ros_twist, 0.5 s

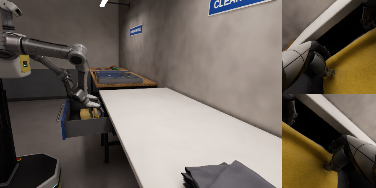R 589 -107 712, 13 0 -99, 99 0 13, 43, tips 14 20 134, 25 79 135, 7 79 135, -12 79 131. L 588 86 712, 13 0 -99, -99 0 -13, 43, tips 14 -20 134, 24 -79 135, 7 -79 135, -12 -79 132. Base. Camera 484 -1405 1227, 33 91 -24, 94 -33 3

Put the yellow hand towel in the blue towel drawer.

right_twist: {linear: {x: 0.021, y: 0.000, z: 0.015}, angular: {x: -0.01, y: -0.06, z: 0.00}}
right_gripper: {position: 0.040}
right_thumb: {thumb_x: 0.000, thumb_y: 0.004, thumb_z: 0.000}
right_index: {index_x: 0.000, index_y: 0.000, index_z: 0.000}
right_middle: {middle_x: 0.000, middle_y: 0.000, middle_z: 0.000}
right_ring: {ring_x: 0.000, ring_y: 0.000, ring_z: 0.000}
left_twist: {linear: {x: 0.022, y: -0.001, z: 0.014}, angular: {x: 0.00, y: -0.06, z: 0.00}}
left_gripper: {position: 0.039}
left_thumb: {thumb_x: 0.000, thumb_y: -0.005, thumb_z: 0.000}
left_index: {index_x: 0.000, index_y: 0.000, index_z: 0.000}
left_middle: {middle_x: 0.000, middle_y: 0.000, middle_z: 0.000}
left_ring: {ring_x: 0.000, ring_y: 0.000, ring_z: 0.000}
cmd_vel: {linear: {x: 0.000, y: 0.000}, angular: {z: 0.000}}
